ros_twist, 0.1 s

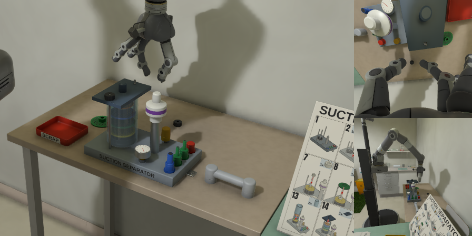R 540 -297 223, 1 -1 -100, 44 90 -1, 34, tips 0 -29 176, 30 124 157, 0 28 178, -30 123 159. Base. Camera -741 -644 782, 86 18 -47, 24 -97 6

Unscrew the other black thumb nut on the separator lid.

twist: {linear: {x: -0.175, y: 0.096, z: 0.088}, angular: {x: 0.01, y: -0.05, z: -0.70}}
gripper: {position: 0.034}
thumb: {thumb_x: 0.000, thumb_y: 0.000, thumb_z: 0.000}
index: {index_x: 0.000, index_y: 0.000, index_z: 0.000}
middle: {middle_x: 0.000, middle_y: 0.000, middle_z: 0.000}
ring: {ring_x: 0.000, ring_y: 0.000, ring_z: 0.000}
cmd_vel: {linear: {x: 0.000, y: 0.000}, angular: {z: 0.00}}
